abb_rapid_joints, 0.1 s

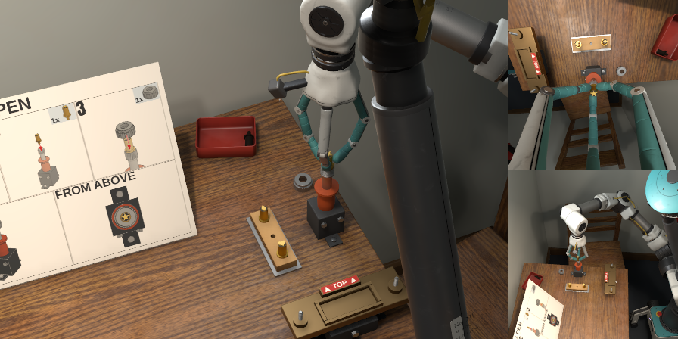R joints 154 36 -107 73 -61 107 -100, 644 -176 168, 0 0 -100, 72 -69 0, 13, tips 0 -11 200, 12 7 199, -12 7 199. Torso joints 91. Base. Camera -86 353 1134, 59 -32 -74, -51 -86 -4
MoveAbsJ [154.0,35.8,-107.0,72.6,-61.1,107.2,-99.9], vmax, fine, tool0;
g_MoveTo 13.0;
Set_thumb [0.0,-11.5,199.5];
Set_index [11.8,6.7,199.2];
Set_middle [-12.0,6.6,199.1];
Set_torso [91.4];
Set_base [0.0,0.0,0.0];

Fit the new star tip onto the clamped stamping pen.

MoveAbsJ [154.8,34.5,-106.5,69.5,-60.8,109.3,-101.2], vmax, fine, tool0;
g_MoveTo 17.8;
Set_thumb [0.0,-14.5,199.5];
Set_index [13.3,7.3,199.2];
Set_middle [-15.0,8.6,199.1];
Set_base [0.0,-0.1,0.0];
